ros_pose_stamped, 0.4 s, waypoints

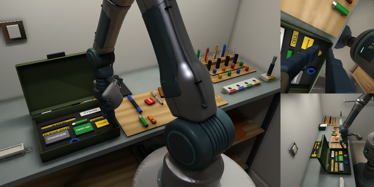R 418 88 956, -18 -3 -98, -97 -15 18, 25. Base. Camera -265 309 1572, 73 -37 -57, -44 -90 2
pose: {position: {x: 0.4182, y: 0.0877, z: 0.9556}, orientation: {x: 0.757, y: -0.647, z: -0.060, w: 0.070}}
gripper: {position: 0.0246}
base: {forward: 0.0000, left: 0.0000, turn_left: 0.000}

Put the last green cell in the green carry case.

pose: {position: {x: 0.4187, y: 0.0233, z: 0.9556}, orientation: {x: 0.917, y: -0.382, z: -0.041, w: 0.106}}
base: {forward: 0.0000, left: -0.0001, turn_left: 0.000}
